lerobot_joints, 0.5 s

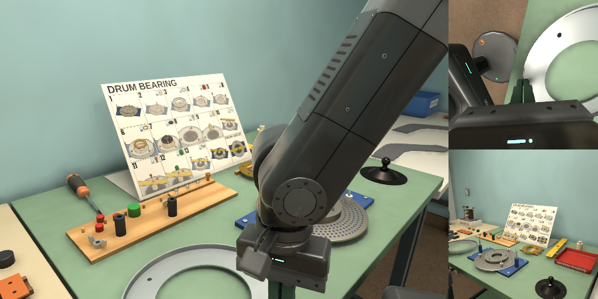R joints -15 28 125 3 31 111, 325 7 881, -7 1 -100, 99 -15 -7, 3. Torso joints 464. Base. Camera 320 348 1239, 24 -91 -34, -96 -27 2
{"j1.pos": -14.6, "j2.pos": 27.6, "j3.pos": 125.3, "j4.pos": 2.7, "j5.pos": 30.6, "j6.pos": 110.6, "grip.pos": 3, "t1.pos": 464.4, "forward.pos": 0.0, "left.pos": 0.0, "turn_left.pos": 0.0}

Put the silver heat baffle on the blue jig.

{"j1.pos": -8.4, "j2.pos": 26.0, "j3.pos": 106.0, "j4.pos": 7.3, "j5.pos": 71.5, "j6.pos": 103.1, "grip.pos": 0, "t1.pos": 464.4, "forward.pos": 0.1, "left.pos": -0.1, "turn_left.pos": 0.0}
